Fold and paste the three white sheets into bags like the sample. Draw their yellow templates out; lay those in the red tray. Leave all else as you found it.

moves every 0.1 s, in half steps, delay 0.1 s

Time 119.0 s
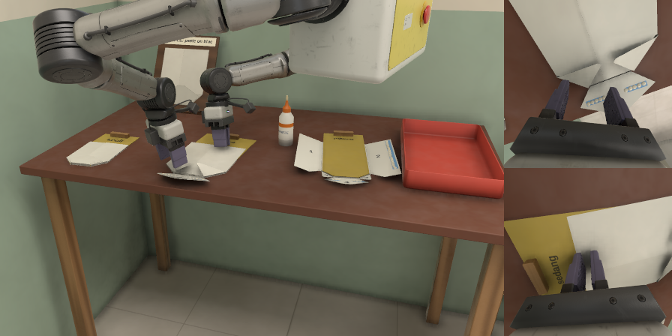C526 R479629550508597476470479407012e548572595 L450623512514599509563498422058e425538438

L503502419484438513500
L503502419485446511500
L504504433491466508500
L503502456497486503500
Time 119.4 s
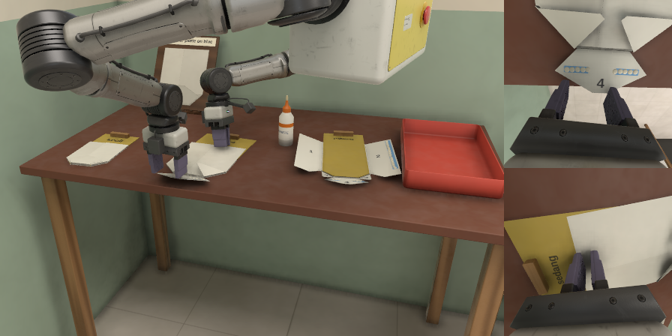C526 R479629550508597476470479407012e548572595 L450623493500600501592500460058e424537427

L502502478500496500500
hold
L503502500
hold
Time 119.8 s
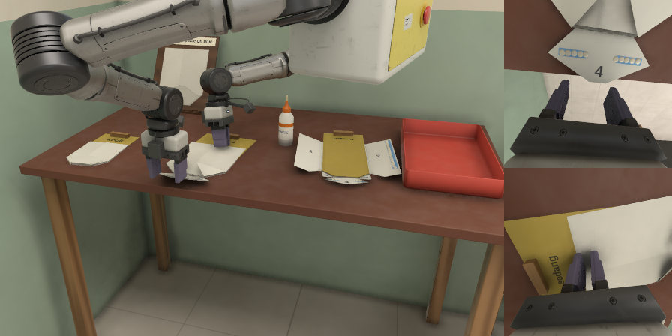C526 R479629550508597476470479407012e548572595 L450623489500600500593500463058e424538422

hold
hold
hold
hold
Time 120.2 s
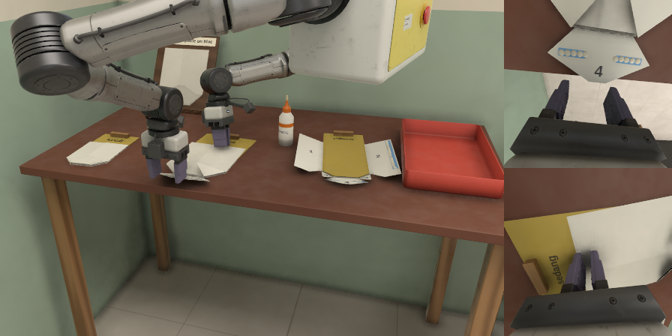C526 R479629550508597476470479407012e548572595 L450623489500600500593500463058e424538422

hold
hold
hold
L514512493498494499500
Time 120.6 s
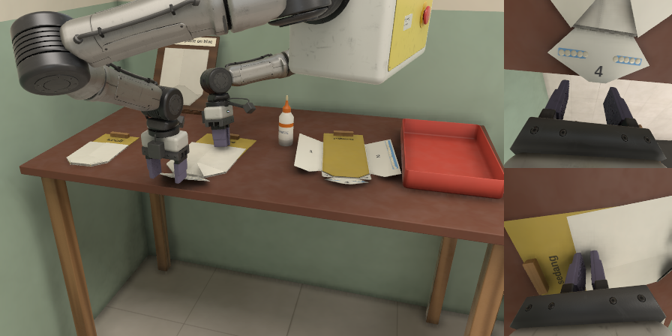C526 R479629550508597476470479407012e548572595 L450623489500600500593500463058e424538422

L523526488498488499500
L520536488
L508536496
L505524507
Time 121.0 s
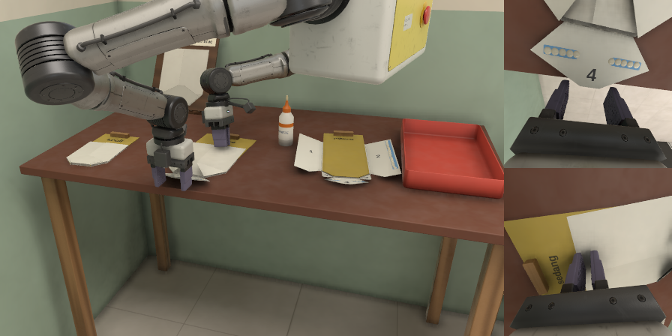C526 R479629550508597476470479407012e548572595 L453629487500600500595500468058e425541421

L507506516e501502521
L509474523e495484522
L511448527e491472521
L515444538500500500500
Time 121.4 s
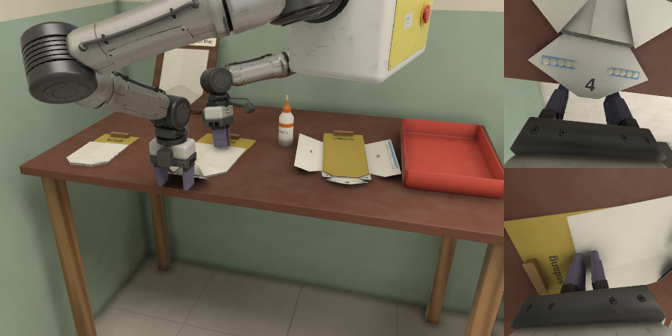C526 R479629550508597476470479407012e548572595 L454629489500600500595500468058e426542425

L519456549
L521474562
L523492566
L524504565
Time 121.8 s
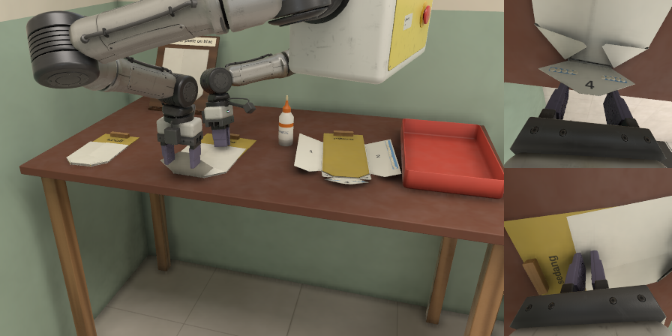C526 R479629550508597476470480407012e548572595 L458619501500600500595500468058e425539433

L522516558
L515544538
L507568516e518538525
L504556501
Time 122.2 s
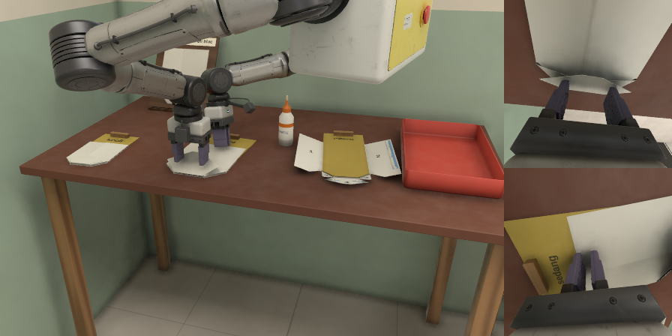C526 R479629550508597476470480407012e548572595 L461623512500600499595500468058e428543445

L501524498
L501510498
hold
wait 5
R498490493507502501540 L501508498511500496500
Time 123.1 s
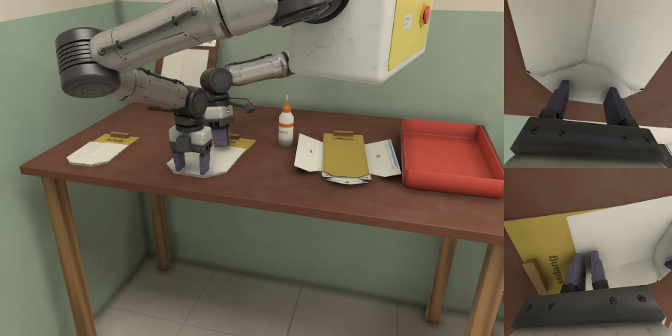C526 R479629550508597476470480407013e548572595 L462629512500600500595500468058e429547447

R489474485517504504540 L501506498522500492460
R473470473531504510540 L501506498526500491460
R466482469538504514540 L501506498526500491460
R470492470526502509540 L501508498518500494500
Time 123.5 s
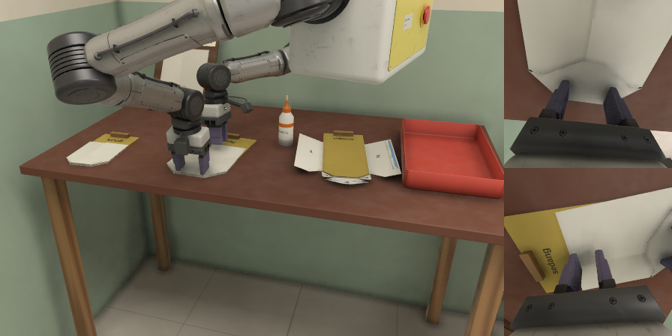C526 R475625546503600492469493405030e544571594 L462629512505599514595500468058e428547440

R481496476510500503540 L503510497508500496460
R492500488503500500540 L503512500501500498500
R497500495500500500540
R501500498500500500533
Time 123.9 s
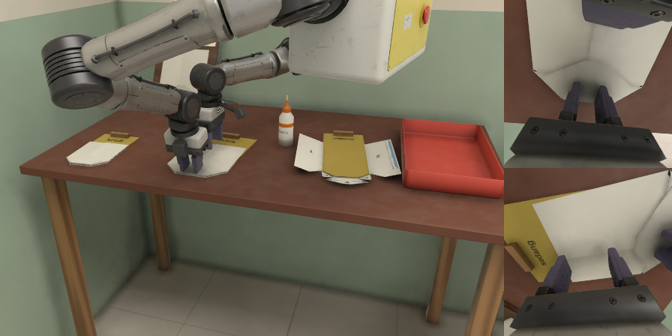C526 R471624542500600500468500405066e537572590 L461628512506598519595500468022e428548436

hold
hold
hold
hold
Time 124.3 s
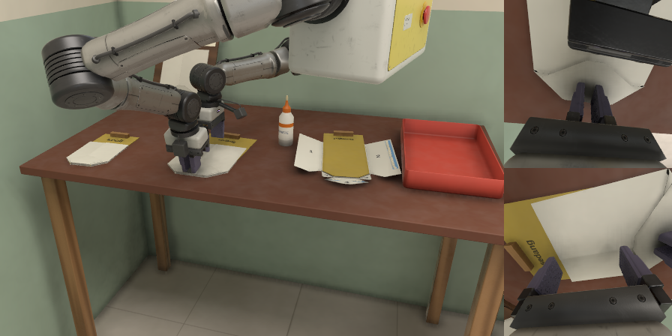C526 R471624542500600500468500405094e537572590 L461628512506598519595500468015e428548436

L505506497
L504480493497500500500
R503504497 L500450482493500502500
R496518483 L483438452486500504500e481446476
R487532471 L470448420479500506500
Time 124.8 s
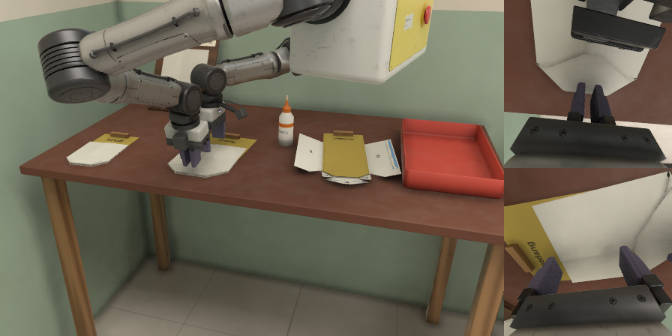C526 R471624542500600500468500405094e537572590 L462622510505599516595500468013e427545435

R491534474 L466464404476500506500
R497528487500500500460 L470476405479500506500
R503518500500500500460 L480484431486500504500
R500512503500500500460 L486490457
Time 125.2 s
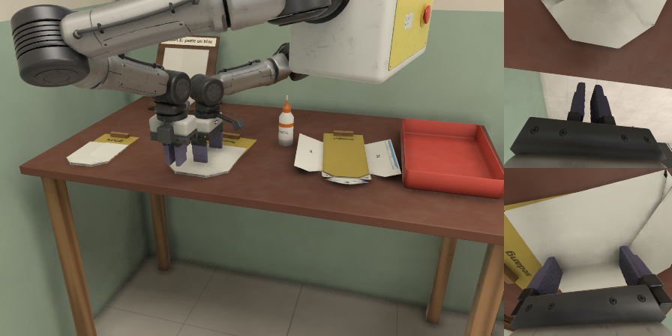C526 R470630538500600500468500405094e535574586 L455615491501600501595500468013e424535424

L491496480
hold
R503512500500500500460 L501500498
R503512500500500500460
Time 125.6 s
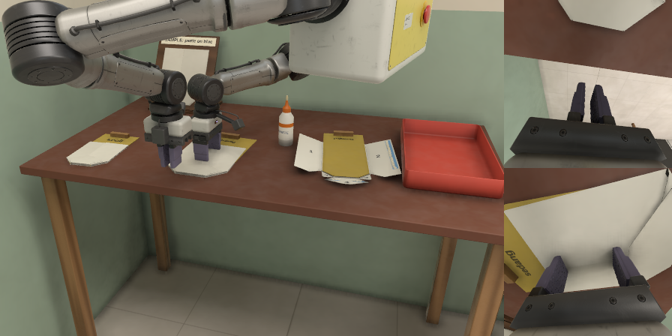C526 R469630538499600500468500405070e535574586 L453614487500600499595500468013e424533419

R504512498500500497460
R504512498500500497460
R504512498500500497466
hold
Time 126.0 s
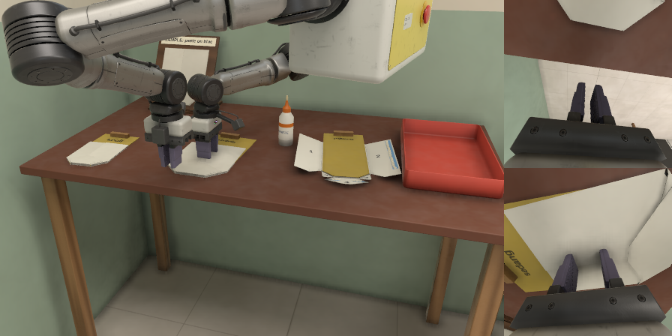C526 R469630538499600500468500405034e535575586 L453614487500600499595500468013e424533419

hold
hold
hold
R506486502
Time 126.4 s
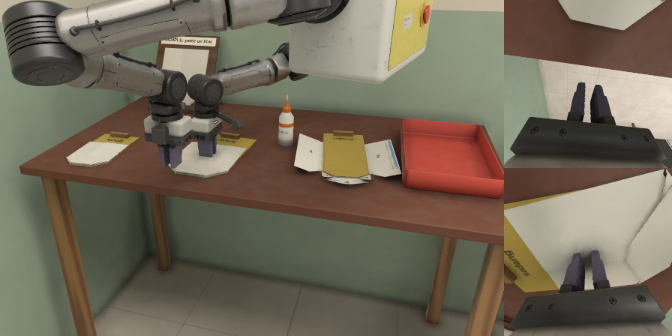C526 R469630538499600500468500405015e535575586 L453614487500600499595500468013e424533419

R509460511500498500540
R519442542500490500540
R529444571500482500540
R528466570500486500540
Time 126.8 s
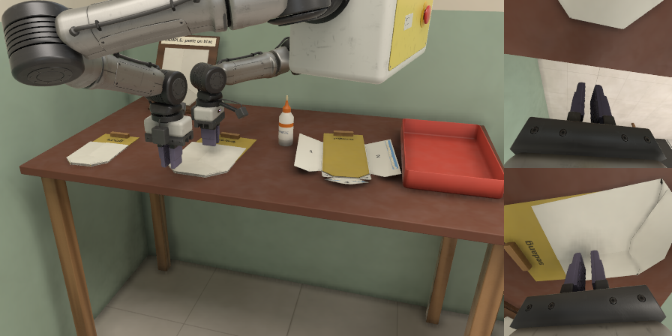C526 R471623541499600500471500404013e537571590 L454614486500600499595499468013e424533419

R520488548500492500540
R509500520500496500540
R502500504500498500540
R500500500500500500535
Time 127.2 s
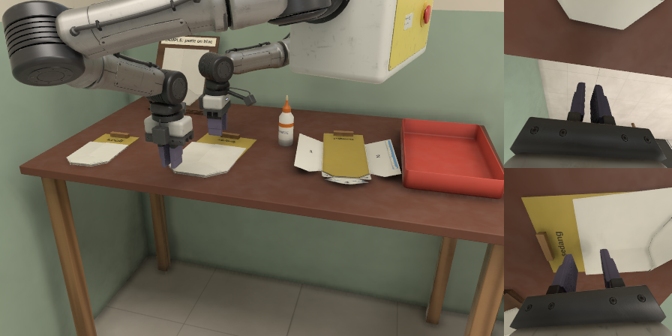C526 R476619552499600500479500402044e543566598 L454614487500600499595499468013e424533419

hold
R500502500
hold
hold
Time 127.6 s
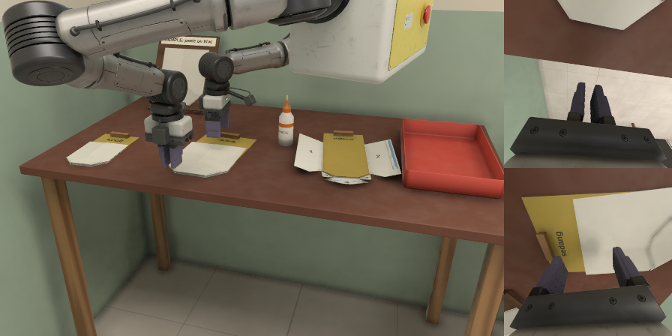C526 R476619552499600500478500402074e543566598 L454614487500600499595499468013e424533419

hold
R500496500 L500496500
R500484500e498486499 L500484500e497480503
R500468500e498470499 L499468502e499464504
R499454502e498458499 L499456502e499454502
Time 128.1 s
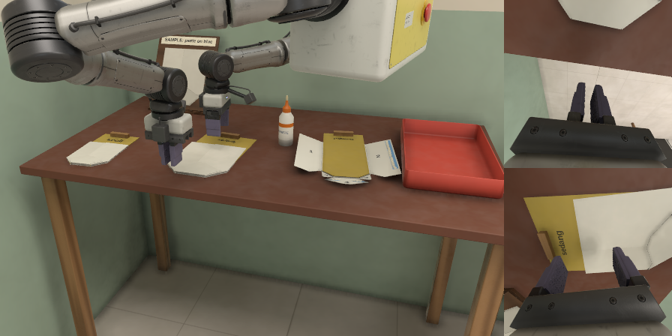C526 R476616552499600500478500402074e543565598 L454611487500600499595500468013e424532419

R499450502e497454500 L500450500e500454497
R500452500e497454500 L501450498e500454497
R500454500e497456500 L500454500e500456500
R500460500e498460499 L500460500e500458500
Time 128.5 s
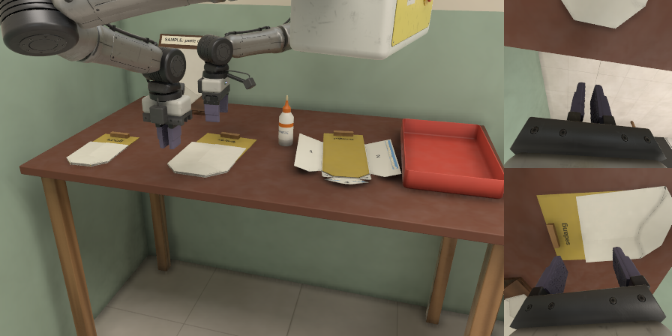C526 R476606552499600500478500402074e543556598 L454601487500600499595499468013e423522419

R500460500e498460499 L500462500e500460500
R501462498e498460499 L500460500e500460500
R500462500e500460500 L500462500e500462500
R500468500e500464497 L500468500e502464501
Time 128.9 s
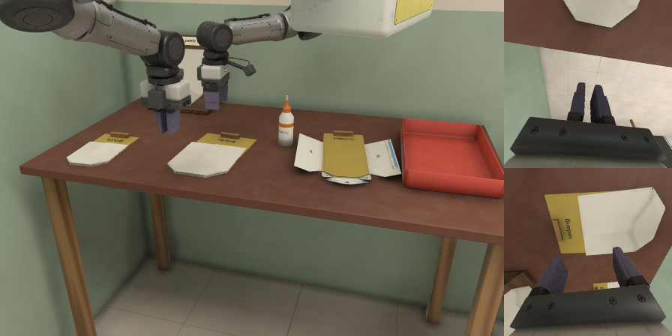C526 R476598552499600500478500402074e543547598 L454593487500600499595499468013e423513419

R500482500e501474496 L500482500e500474503
hold
hold
hold
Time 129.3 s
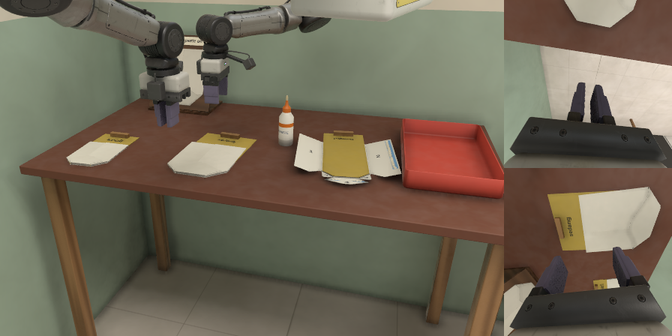C526 R476594552499600500478500402074e543542598 L454589487500600499595499468013e423508420

hold
hold
B501500497
L500500500 B502500488
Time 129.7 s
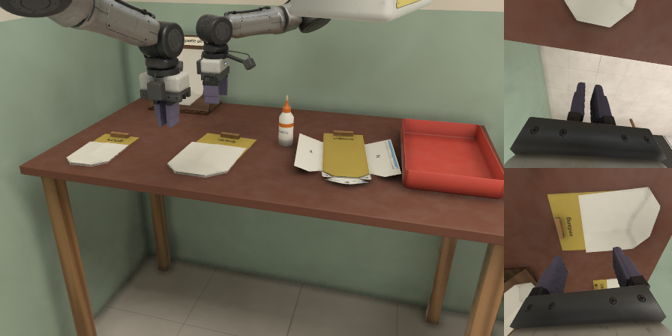C526 R476594552499600500478500402074e543542598 L454589487500600499595499468013e423508420

B503501476
B505502464
B506502453
B508503444
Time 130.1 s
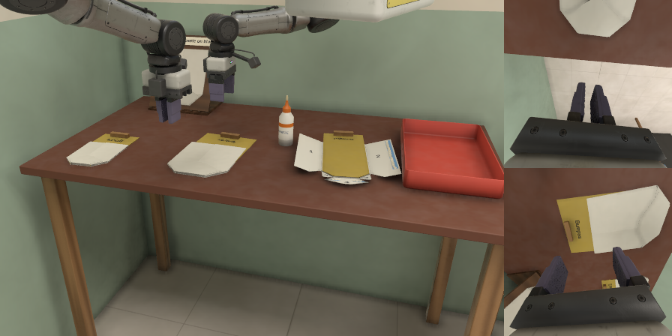C526 R480594558499600500471500404074e550542598 L453589495500600499592499461013e419508428

B509503436
B510504429
B510505423
B510506420
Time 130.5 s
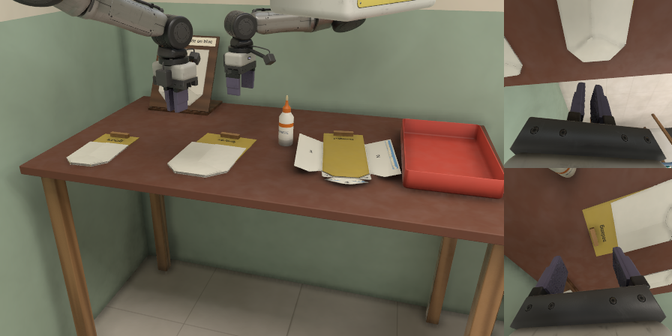C526 R494594572499600501453500412074e569542598 L456589515500600499583499444013e409508454

B510507420
B510507421
R500500500 B509507424
B508507428
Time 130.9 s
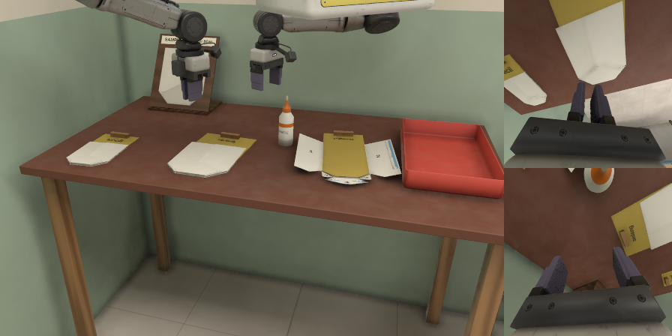C526 R513594583499600501434500425074e592542592 L463589537500600499567499426013e404508489

B507507434
B505506442
B504505452
B503504462
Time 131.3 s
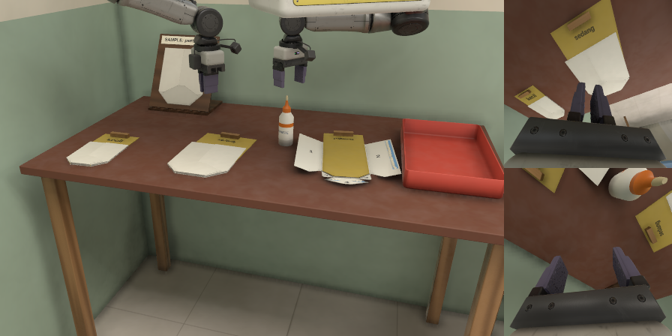C526 R530594588499600501421500439074e610542581 L472589553500600499553499415013e405508518

B502504473
B501502486
hold
hold
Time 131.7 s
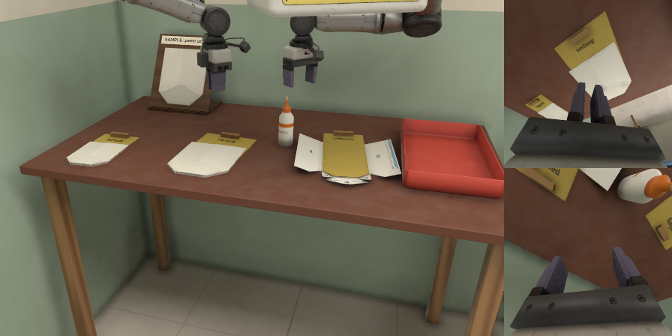C526 R536594589499600501417500444074e617542575 L476589557500600499547499412013e407508529

hold
hold
hold
R514510477500506500500
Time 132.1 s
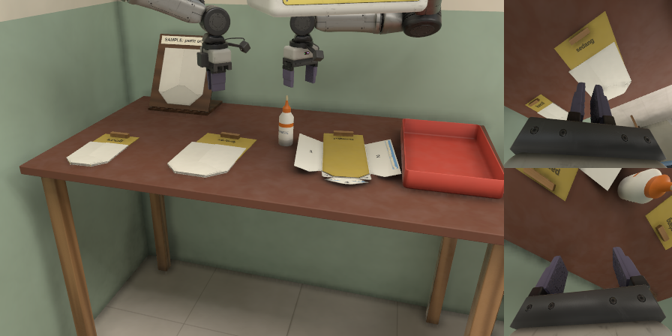C526 R536594589500600501417500444074e617542576 L476589557500600499547499412013e407508529

R527520449500514500500
R542534418500528500500
R552540400500540500500
R557546391500546500500
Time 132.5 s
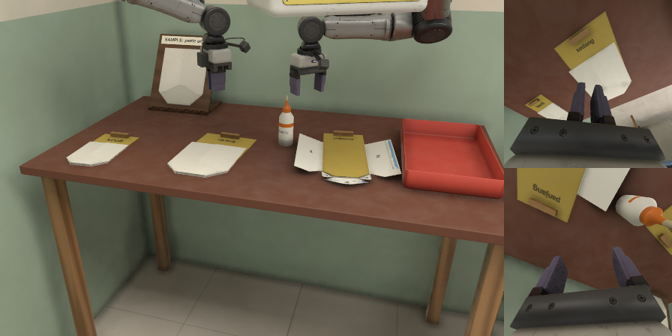C526 R543599577500600501410500457074e623545571 L476589557500600499547499412013e407508529

R555546390500550500500
R554546391499552502500
R554546391499552502500
R553550396498544499500
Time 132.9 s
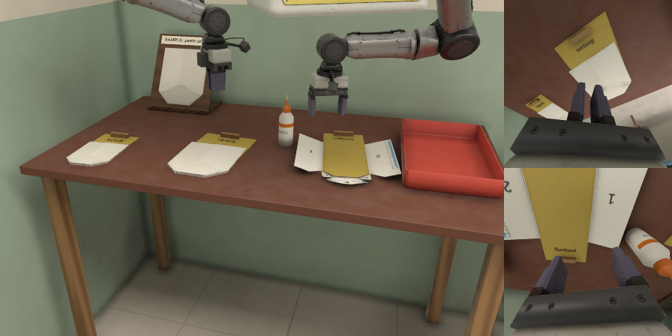C526 R554609554499600501400499492074e635553557 L476589557500600499547499412013e407508529

R548552405498536499500
R533546436500524500500
R521538468
R506522492500502500500
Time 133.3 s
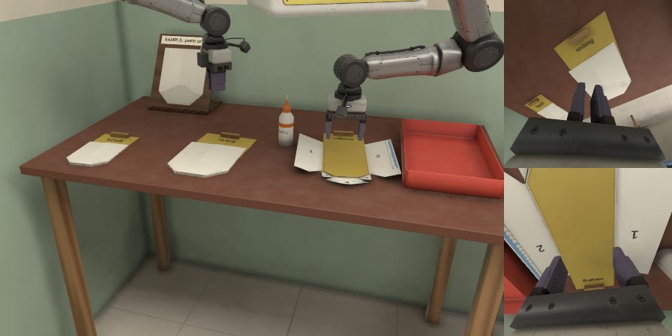C526 R563619537500600501401500515074e643557542 L476589557500600499547499412013e407508529

hold
hold
hold
R501528498
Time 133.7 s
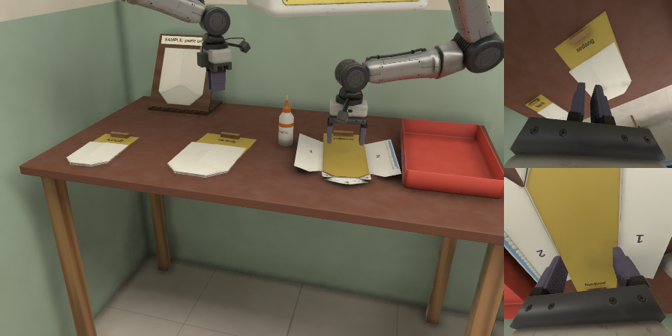C526 R564620537500600501401500515074e644558541 L476589557500600499547499412013e407508529

R503556497
R504558495
R503540497
R499520494
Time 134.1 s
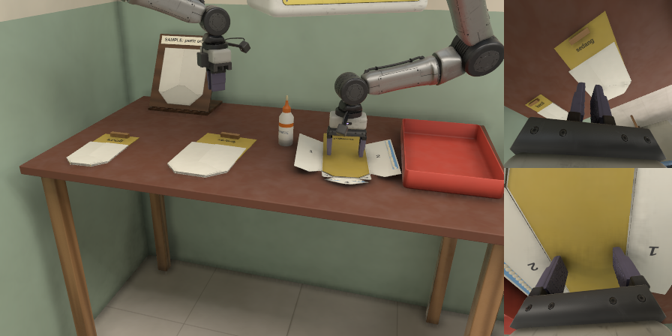C526 R564630536500600500401500515074e643560539 L476589557500600499547499412013e407508529

R493510486500502500500
R487510471
R483510457
R485510459
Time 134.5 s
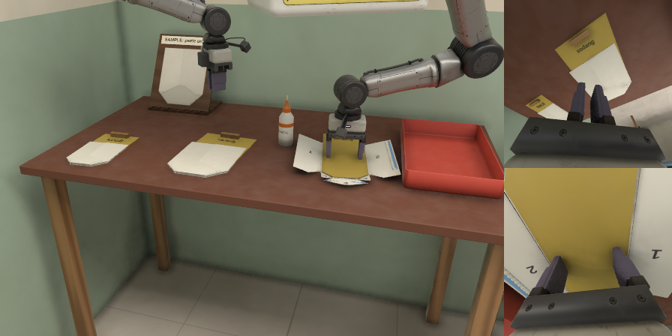C526 R563630533500600500401500516074e641561538 L476589558500600499547500412013e407508529

R491510474
hold
R499510492
hold
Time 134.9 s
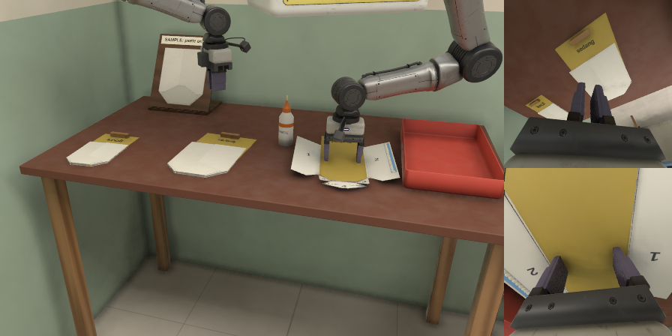C526 R561630530500600501401500516074e640563536 L476589558500600499547500412013e407508529

hold
R501486490 L510514485500510500500
R503464490499504502519 L523530470500522500500
R513452497500522503500 L539546457500540500500
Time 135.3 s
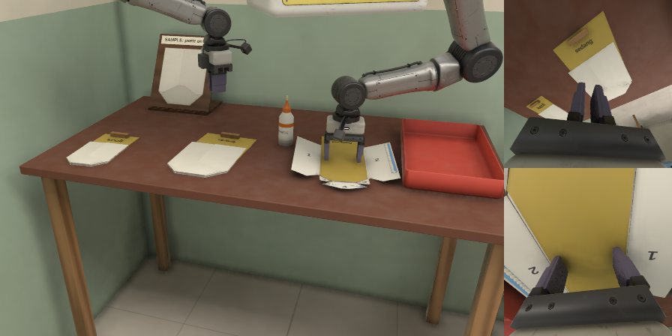C526 R561629528500600500401500516074e640563536 L477591555500600499543499410013e408509530

R520458504501542506500 L548554454500554500500
R517474501499560507500 L550556453500562500500
R511488499499570510500e530498452 L547552453500566500500e546530533
R507496498498574512500 L549546457500568500500e549524538
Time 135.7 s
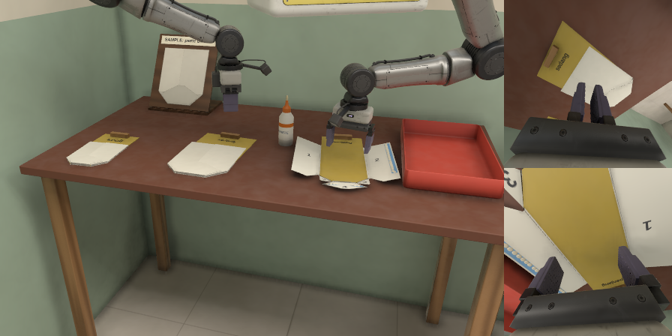C526 R564621528496600500409497542090e646560532 L485601547500600499510500401013e414516534

R508498499497574510500 L553542461498570499500e556528536
R509498502494574510500 L559540466498570499500e553544524
R507498501493574512500 L564534473501568498500e560542524
R506498499493574512500 L573526481501566498500e573532535
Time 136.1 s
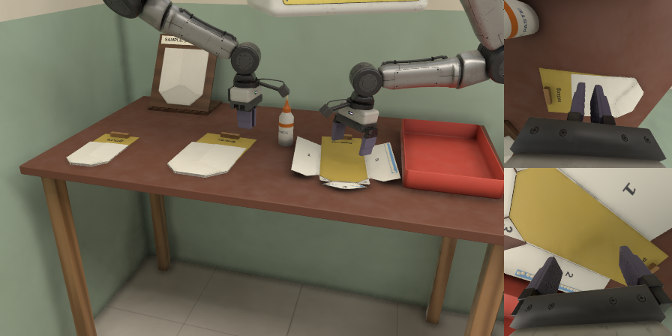C526 R566621529488599502450493586093e651560522 L498611538500600499455499411013e426523541

R508496499491572511500 L581518487500564500500e577534530
R510498501491570511500 L586520494500560500500e582536527
R511498499491564511500 L583522494500552500500
R514500499494544508500 L558526499500532500500
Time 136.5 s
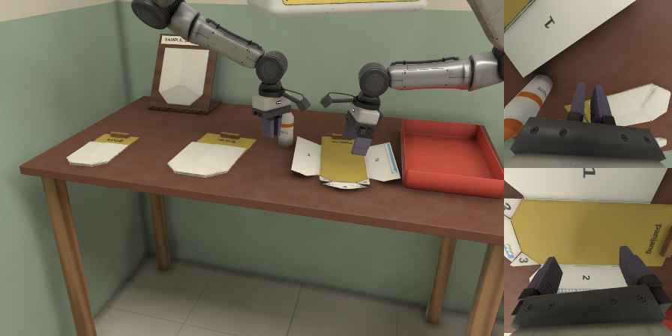C526 R568620528481598503501497600093e655559512 L515616536500600500420500440013e442531547

R517500501496522505500 L528526500500514500500
R510502501 L506518499
hold
hold
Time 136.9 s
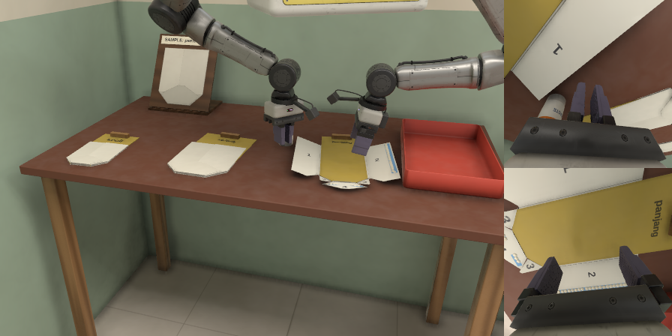C526 R571620528479598504516500599093e658557508 L521620536500600500414499449013e451534550

R500500500
R500504500 L500504500
R500528497498500499500 L500522500
R501552496 L500542497501500498500e498536477
R501554496 L500550497e494548466
